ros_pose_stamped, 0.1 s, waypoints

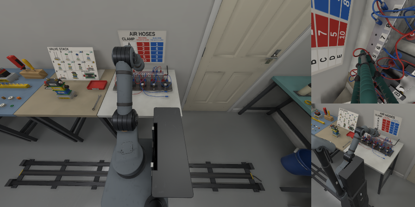R 88 -774 973, 0 -72 -69, -86 35 -37, 15. Base. Head -89 52. Camera -59 94 1547, 1 -62 -79, -100 -1 0
pose: {position: {x: 0.0884, y: -0.7740, z: 0.9733}, orientation: {x: 0.457, y: -0.799, z: 0.341, w: 0.192}}
gripper: {position: 0.0146}
base: {forward: 0.0000, left: 0.0000, turn_left: 0.000}
head: {pan: -1.560, tilt: 0.908}

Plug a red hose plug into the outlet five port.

pose: {position: {x: 0.0884, y: -0.7739, z: 0.9656}, orientation: {x: 0.457, y: -0.799, z: 0.340, w: 0.192}}
gripper: {position: 0.0000}
base: {forward: 0.0002, left: 0.0001, turn_left: 0.000}
head: {pan: -1.559, tilt: 0.908}
